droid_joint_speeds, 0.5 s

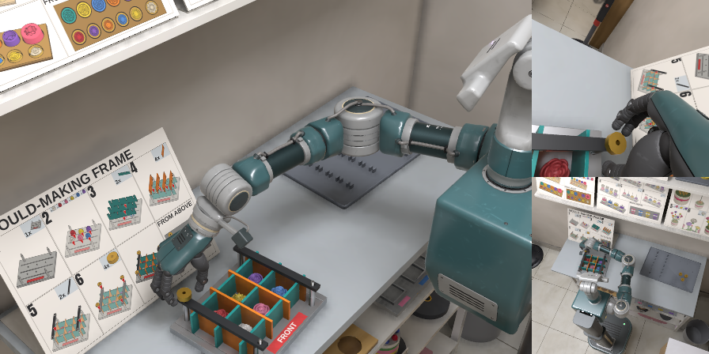R joints 85 -9 -89 74 75 -56 16, 476 320 93, 0 -2 -100, 35 94 -2, 39, tips 15 20 124, 24 74 125, 6 74 126, -10 40 64, -22 39 57. Torso joints 672. Base. Camera -220 868 1034, 53 -59 -61, -75 -66 -1

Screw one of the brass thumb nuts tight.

[-0.07, -0.25, 0.22, -0.76, 0.94, -0.46, -2.09, 0.64, 0.002, 0.008, 0.000, 0.000, -0.003, 0.000, 0.000, -0.006, -0.001, 0.000, 0.000, 0.004, 0.001, 0.000, 0.005, -0.005, 0.000, 0.000, 0.000]
